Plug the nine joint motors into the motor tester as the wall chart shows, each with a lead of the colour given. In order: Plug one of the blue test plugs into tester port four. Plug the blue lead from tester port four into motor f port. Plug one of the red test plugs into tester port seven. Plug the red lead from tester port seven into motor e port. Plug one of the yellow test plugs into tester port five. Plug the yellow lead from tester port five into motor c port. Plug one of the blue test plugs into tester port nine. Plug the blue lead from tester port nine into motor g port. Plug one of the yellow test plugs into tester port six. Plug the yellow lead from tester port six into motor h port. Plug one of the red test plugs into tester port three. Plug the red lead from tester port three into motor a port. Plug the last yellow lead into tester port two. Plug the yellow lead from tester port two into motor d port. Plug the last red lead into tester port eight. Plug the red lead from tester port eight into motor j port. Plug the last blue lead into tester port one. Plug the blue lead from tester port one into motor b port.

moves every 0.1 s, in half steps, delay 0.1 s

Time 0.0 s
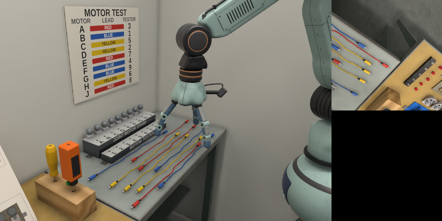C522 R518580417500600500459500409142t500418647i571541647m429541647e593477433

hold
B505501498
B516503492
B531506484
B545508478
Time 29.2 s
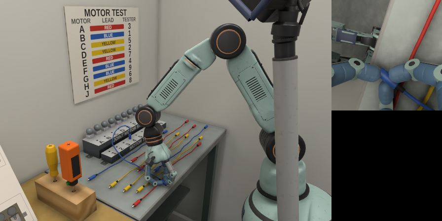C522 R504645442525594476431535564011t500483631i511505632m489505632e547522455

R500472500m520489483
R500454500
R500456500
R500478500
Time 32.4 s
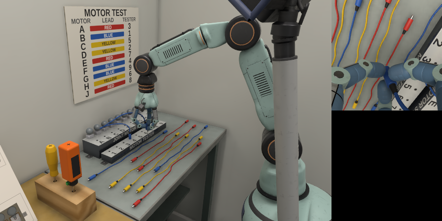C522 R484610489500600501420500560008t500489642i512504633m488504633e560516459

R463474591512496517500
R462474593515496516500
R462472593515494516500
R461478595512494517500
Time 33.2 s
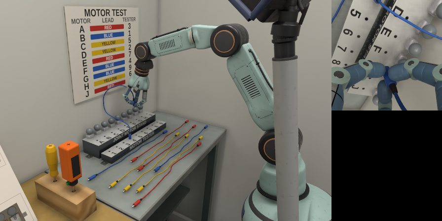C522 R467603529476596516419471551008t500489642i512504633m488504633e553523471

R483544536505500507500
R490550517
R492550507501498503500
R494546504
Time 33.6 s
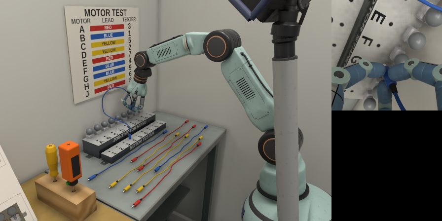C522 R463612537472594518419467549008t500489642i512504633m488504633e548528476

R495538502
R497522501
hold
hold
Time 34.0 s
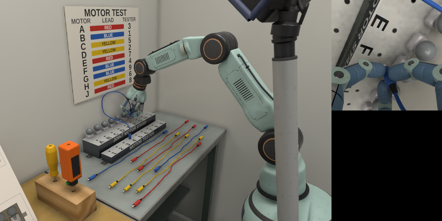C522 R462619537472594518419466548008t500489643i512504633m488504633e546530477

hold
R500512500501502498500
R501524498
R501526498
R500518500
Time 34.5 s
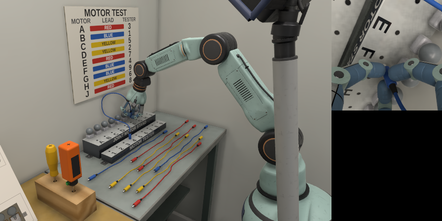C522 R462622537473594519419467549008t500489643i512504633m488504633e546531478

R500510500
hold
hold
hold
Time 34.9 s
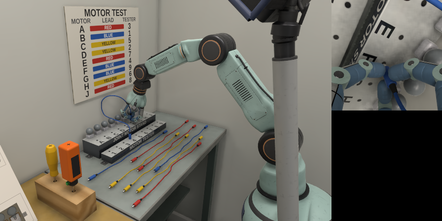C522 R462624537472594519419467549008t500489643i512504633m488504633e545532478

R500502500
R499504502
R499506502
R500506500
R501508498
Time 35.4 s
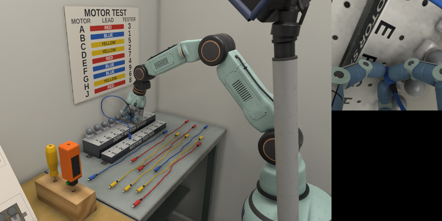C522 R462625537472594519419467549008t500489643i512504633m488504633e545532478

R500508500
R500510500
R500510500i489496492m511497493
R500512500
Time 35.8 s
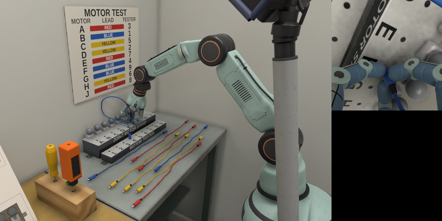C522 R462626537472594519420466549007t500490642i512505633m488504633e544532479

R500514500
hold
hold
hold
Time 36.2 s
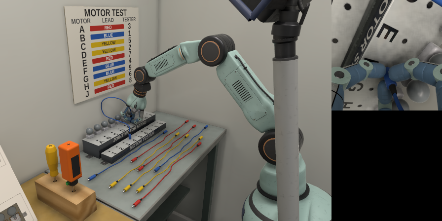C522 R462627537472594519420466549007t500490642i512505632m488504633e544533479

hold
R496508503495500493500t500502500i494498497m506498497
R494506504491500487500t500499500i499500500m501500500
R490502506487500481500t500498500i502501500m498501500
R490500506484500479500t500495500i504502500m496502500
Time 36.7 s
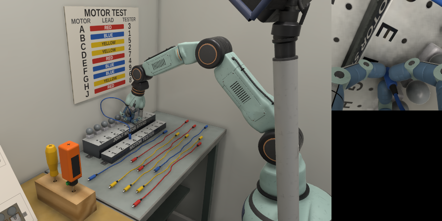C522 R462627537478596515418474550008t500489642i512505633m488504633e542535480

R493498505486500482500t500486496i509506500m491506500
R496496503492500489500t500488492i508507500m493506500
R499498502495500496500t500495492i502503500m499503500
Rt500503495m502501500
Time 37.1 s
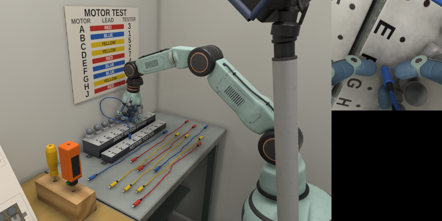C522 R461626538489599507415487552027t500477636i519509632m481508633e537543484

Rt500505498i498502501m503501500
Rt500504499m502502500
Rt500505499i495499500m505499500
R496500498t500505499i496498500
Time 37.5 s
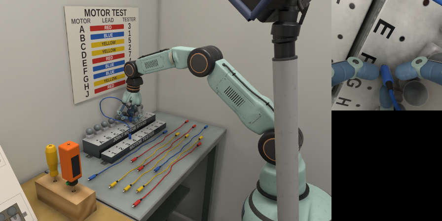C522 R461626538489599506415487552021t500482633i517510632m484509632e536544485

R496500500t500504500i496498500m504497500
R496500500t500504500i496497500m504497500
Rt500499500i496498500m504497500
Ri496498500m502499500
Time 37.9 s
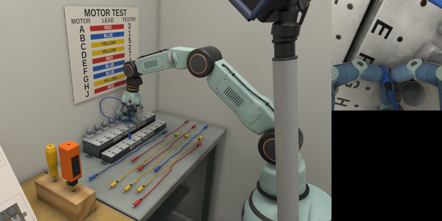C522 R461626538489599506415488552011t500486633i512507633m489507633e536544485

R500502500i498499500m499500500
R503504499t500507496i492496494m508495493
R503508499t500513492i486492487m516491486
R502510501i486492487m516491487
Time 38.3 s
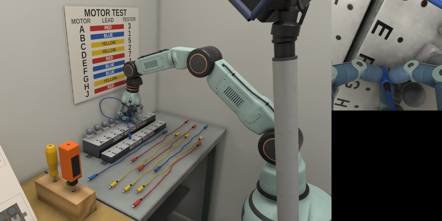C522 R461627538489599506415487552007t500486632i509505632m490506632e536544485

R499512502t500513492i485491487m517490486
R499516502t500515490i483490485m519489484
R500518500t500516489i482489483m520488482
R500522500
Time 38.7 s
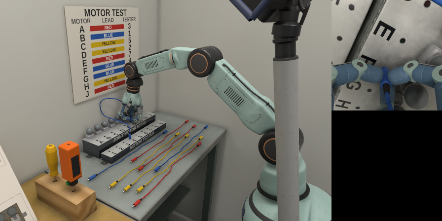C522 R461627538489599507415487552007t500487631i509505630m491506631e536544485

R499524502
hold
hold
R497510501t500514491i484490486m518489485
R497504501t500506496i493496494m508494493
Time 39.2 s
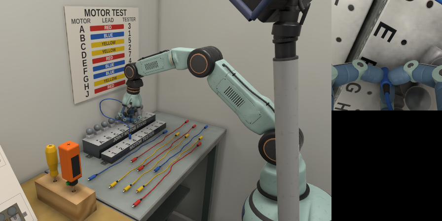C522 R461628538489599507415487552007t500487631i509505630m491506631e536544485

R498496499t500497500i504502500m496501499
R500486500t500493501i508505502m492504501
R504470497t500493502i509506503m491505502
R509458495501502498500i506504502m494504502
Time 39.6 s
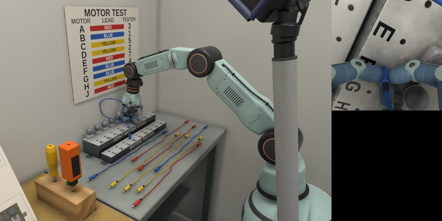C522 R461627538489599506415488552013t500483632i512507631m488507631e536544484

R517448488499510497500t500499500i502501501m498501501
R528440482495518496500
R550446469495526493500
R567460457493532492500
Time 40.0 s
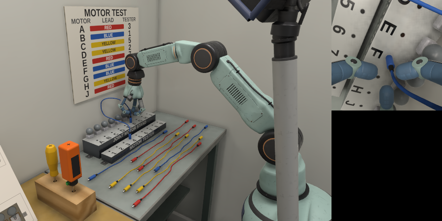C522 R466615535492600506421490560024t500480632i517510633m482510633e542535480

R572476441491536491500
R566492432491536491500
R542502416491536491500
R521508401491536491500
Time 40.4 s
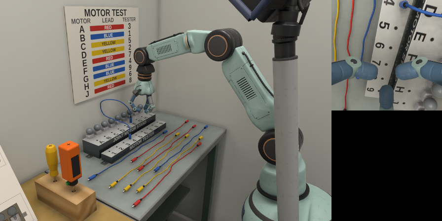C522 R481610521498600501439498579024t500480632i517510633m482510633e552524472

R508514395490536493500
R502514394489536495500
R501512396489534495500
R502514394488534497500
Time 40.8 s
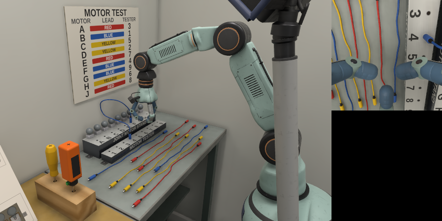C522 R483613501502600496460505591024t500480632i517510633m482510633e554521466

R500514394487536498500
R502514394487536498500
R503512397487534498500
R501512396487534498500
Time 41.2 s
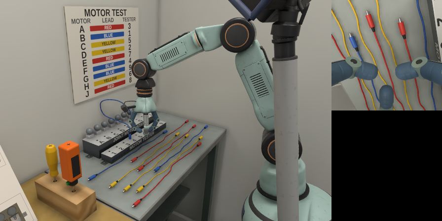C522 R483616478502599487485513598024t500480632i517510633m482510633e557518460

R501514396488534501500
R502514394488534501500
R502512394488536501500
R501512396488536503500
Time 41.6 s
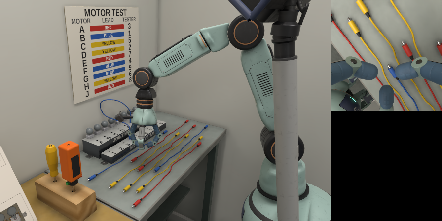C522 R484619454498598480511520597024t500480632i517510633m482510633e561515455

R502514394487534505500
R503520397488534506500
R503538415489534504500
R501554432489532504500
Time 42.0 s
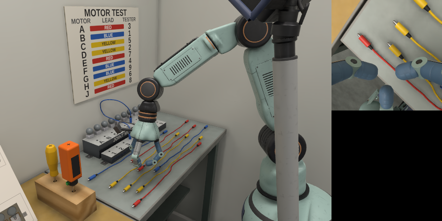C522 R484622431489596474536528589024t500480632i517510633m482510633e563514452

R501554456491526505500
R501542474496516505500
R501522489498508504500
hold
